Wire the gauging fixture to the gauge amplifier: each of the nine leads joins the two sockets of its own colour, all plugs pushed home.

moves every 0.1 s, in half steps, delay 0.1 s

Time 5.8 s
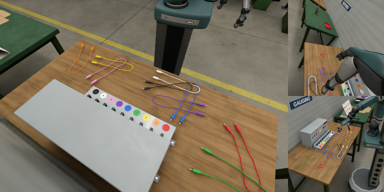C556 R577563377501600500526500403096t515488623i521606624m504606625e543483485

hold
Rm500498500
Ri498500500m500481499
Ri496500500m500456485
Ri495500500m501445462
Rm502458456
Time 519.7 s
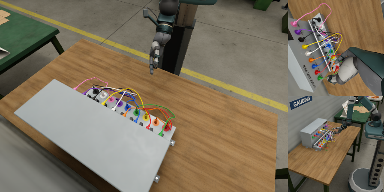C556 R513598352489511401482597513029t515516624i515578626m506543574e531477409

R495494525
R499498509500502500500
hold
hold
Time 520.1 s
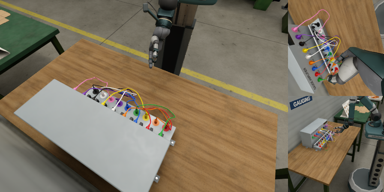C556 R513597357487511402482597514029t515516624i515578626m506543574e530475412

hold
hold
hold
hold
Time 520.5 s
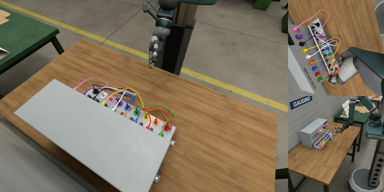C556 R513597357487511402482598514029t515516624i515578626m506543574e530475412

hold
hold
hold
hold
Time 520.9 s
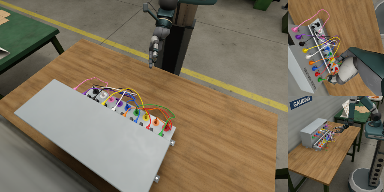C556 R513597357487511402482598514029t515516624i515578626m506543574e530475412

done
